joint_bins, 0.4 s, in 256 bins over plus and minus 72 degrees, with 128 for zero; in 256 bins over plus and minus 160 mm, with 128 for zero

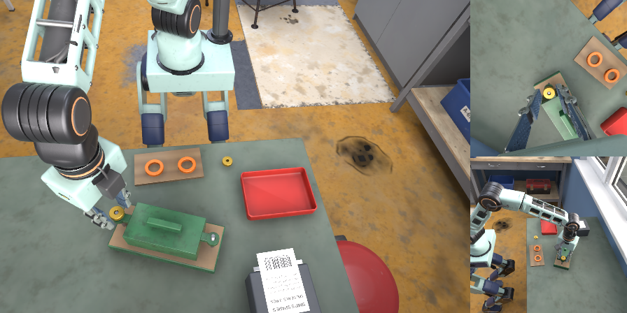R joints 26 30 16 82 -9 69 115, 555 -141 113, 0 0 -100, -83 56 0, 38. Torso joints 238. Base. Camera 798 15 660, -53 15 -84, 13 99 9

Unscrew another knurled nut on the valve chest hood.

118 127 113 128 137 127 189 70 128 128 128 128
